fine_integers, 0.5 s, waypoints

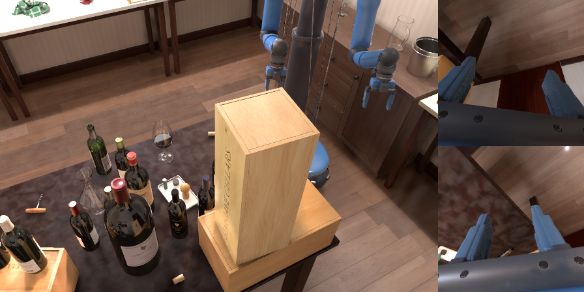R 367 -178 1025, 19 -2 -98, -10 99 -4, 56. L 502 281 1093, 33 0 -94, -1 100 -1, 94. Base. Camera 1876 -269 2188, -68 -8 -73, -13 99 1
36691,-17787,102498,-1565,29447,-402,5600,50179,28086,109329,-112,28065,-86,9400,0,0,0

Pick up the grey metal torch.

36553,-18115,102558,-1561,29429,-355,5600,50030,27793,109479,-87,28069,73,9400,1143,1564,-80
